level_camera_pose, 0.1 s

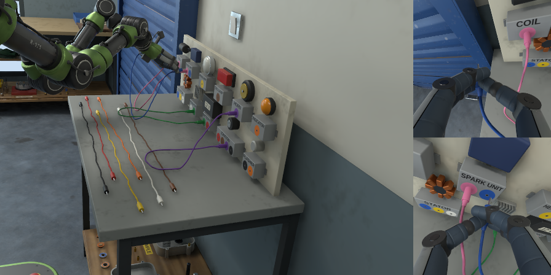R -82 397 1562, 79 57 22, 50 -40 -77, 0, tips 0 -2 140, 12 -5 142, -12 13 147. L -210 374 1720, 57 57 59, 44 40 -81, 0, tips 0 3 141, 12 2 144, -12 -13 148. Base. Camera 580, 4 39 92, 100 -9 0
R479599641579557522550460423000t500500500i500500500m500500500 L448593680557557559544540419000t500500500i500500500m500500500 B500500500

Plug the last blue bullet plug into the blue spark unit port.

R483601642579557522550460423000t500524483i500481487m500469483 L449594681557557559544540420000t500490495i500508496m500517493
